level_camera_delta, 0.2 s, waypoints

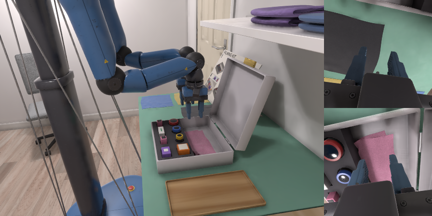R 112 412 787, 0 100 -1, 99 0 11, 40. L 97 413 931, 0 100 0, -99 0 -12, 40. Base. Camera 517, -3 43 90, 100 6 0

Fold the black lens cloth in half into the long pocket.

R530510620500499500500 L540510620501500500500 B500500500
